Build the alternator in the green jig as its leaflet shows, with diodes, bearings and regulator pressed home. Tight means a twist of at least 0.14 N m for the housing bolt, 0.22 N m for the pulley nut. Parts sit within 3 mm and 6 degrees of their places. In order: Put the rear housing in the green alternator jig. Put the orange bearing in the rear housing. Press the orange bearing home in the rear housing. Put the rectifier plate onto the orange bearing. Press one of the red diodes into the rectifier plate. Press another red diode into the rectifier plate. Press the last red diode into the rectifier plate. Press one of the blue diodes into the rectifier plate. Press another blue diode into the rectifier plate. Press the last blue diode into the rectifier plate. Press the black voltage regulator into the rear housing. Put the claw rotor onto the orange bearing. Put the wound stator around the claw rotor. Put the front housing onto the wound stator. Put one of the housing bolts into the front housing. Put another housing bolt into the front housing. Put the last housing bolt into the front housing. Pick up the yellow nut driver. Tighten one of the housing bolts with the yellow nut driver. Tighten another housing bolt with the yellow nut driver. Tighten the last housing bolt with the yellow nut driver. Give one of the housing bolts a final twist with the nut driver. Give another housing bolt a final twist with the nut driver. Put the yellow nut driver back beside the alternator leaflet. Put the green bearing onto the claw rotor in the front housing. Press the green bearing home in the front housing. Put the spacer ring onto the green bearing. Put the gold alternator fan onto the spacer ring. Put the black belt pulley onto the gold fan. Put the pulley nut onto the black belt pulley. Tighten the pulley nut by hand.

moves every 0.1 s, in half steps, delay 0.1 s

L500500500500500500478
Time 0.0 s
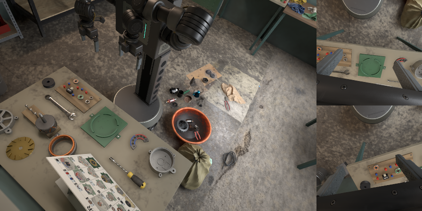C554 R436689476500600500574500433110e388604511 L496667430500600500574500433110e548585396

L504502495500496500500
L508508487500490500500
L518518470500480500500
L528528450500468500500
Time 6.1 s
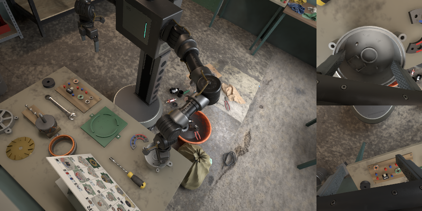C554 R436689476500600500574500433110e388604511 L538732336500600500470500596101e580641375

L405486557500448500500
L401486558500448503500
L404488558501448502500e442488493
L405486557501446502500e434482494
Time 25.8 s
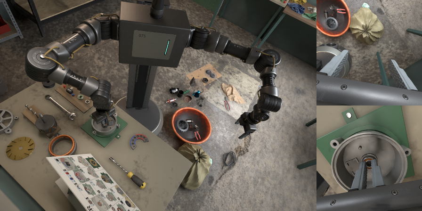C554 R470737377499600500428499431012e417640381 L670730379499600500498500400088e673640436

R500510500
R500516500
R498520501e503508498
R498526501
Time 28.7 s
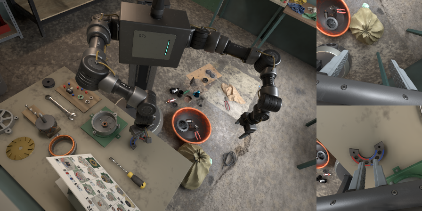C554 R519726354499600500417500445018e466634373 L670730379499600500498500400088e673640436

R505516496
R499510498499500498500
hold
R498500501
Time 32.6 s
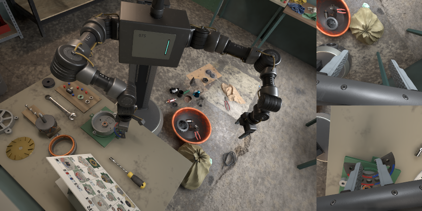C554 R491726367500600499512499401031e439625376 L670730379499600500498500400088e673639436

R417496539501410502500
R423496534500416500500e433482527
R429496532500424500500
R446498525500440500500
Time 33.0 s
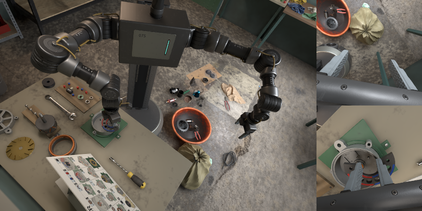C554 R477725374500600500562499421031e424622381 L669730379499600500498500400088e673640436

R461504518501456502500
R480510510501476502500
R491512504
R497510500
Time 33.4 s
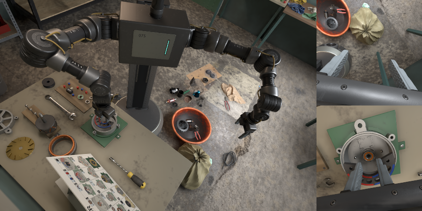C554 R470726377500600500581500441031e419623383 L669730379499600500498500400088e673640436

R500506500500500500500
R500504500
hold
hold
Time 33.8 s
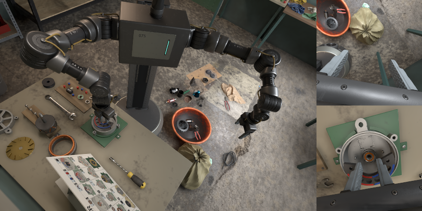C554 R470728377500600500581500441031e419624383 L670730379499600500498500400088e673640436

hold
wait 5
R500504500
R500512500
R501524502e495528494
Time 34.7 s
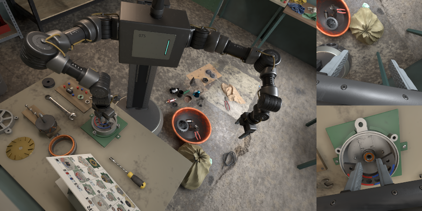C554 R470729377500600500581500441031e419625383 L670730379499600500498500400088e673640436

R500532500e497544492
R498534501e495540494
R498528501
R501518502
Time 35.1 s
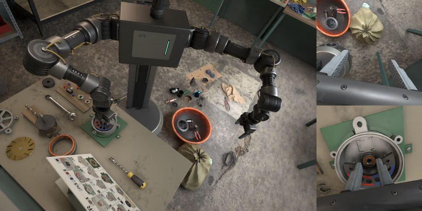C554 R470735377500600500581500441031e419632381 L669730379499600500498500400088e673640436

R501510502
R500508500
R500508500
R500508500
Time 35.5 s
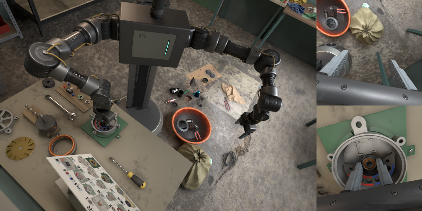C554 R470738377500600500581500441031e419634381 L670730379499600500498500400088e673640436

hold
hold
R500500500
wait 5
R500500500500500500490
R500500500500500500490
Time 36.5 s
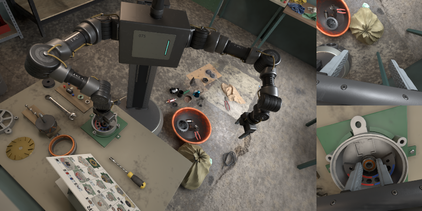C554 R470738377500600500581500441031e419635381 L670730379499600500498500400088e673640436

R500500500500500500490
hold
R500500500
R498492501
R498482501
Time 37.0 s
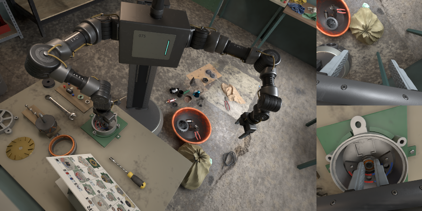C554 R470738377500600500581500441021e419634381 L670730379499600500498500400088e673640436

R496478501500510500500
R491478502500524500497
R481478501500546500500
R473476500500566500500
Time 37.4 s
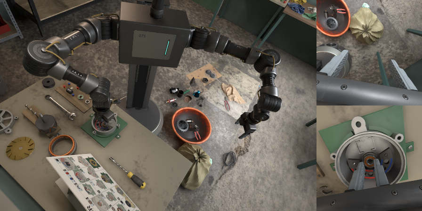C554 R469734377500600500573500432020e416631383 L670730379499600500498500400088e673640436

R464474502500582500500
R462472503500590500500e462480526
R461470504500594500500e461478528
R461468504500596500500e462480530
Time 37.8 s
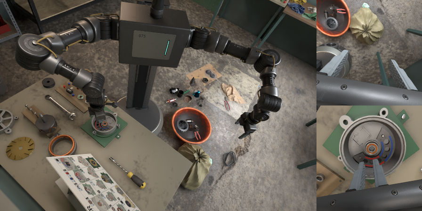C554 R460727378500600500514500401018e408628388 L669730379499600500498500400088e673640436

R461470501500596500500e462484530
R461470501500596500500e465484530
R462472503500588500500e465488530
R468474504500578500500e468490528
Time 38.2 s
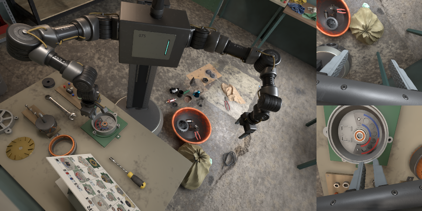C554 R453722378500600499456500410018e400625395 L670730379499600500498500400088e673640436

R477482502501560502500e477490519
R486488501501540502500e488492511
R493494500500520500500e495496506
R497498500500506500500
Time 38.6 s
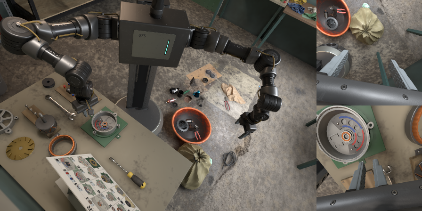C554 R449718379500600500425500434018e397623398 L669730379499600500498500400088e673639436

hold
hold
R500500500500500500500 B499500498
B494500488
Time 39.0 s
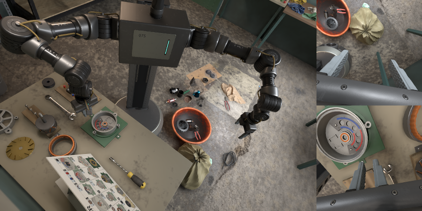C554 R448718379500600500424500435018e397623398 L669730379499600500497500400088e673639436

B485500472
R496498505 L496496501 B476501454
B469502441
R493498508 B466502434
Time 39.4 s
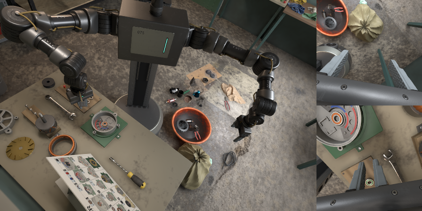C554 R435718398500600500417500445018e387623423 L655730371499600500485500401088e665639427

L498498501 B465502435
B468502439
B472502448
B480501462
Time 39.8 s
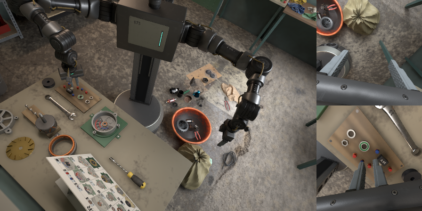C554 R420718430500600500408500461018e377623464 L631730362499600500467500406088e651639415

R500500497 B489501481
L503504498 B497500492
R504502492 L506506498 B501500490
B503500478
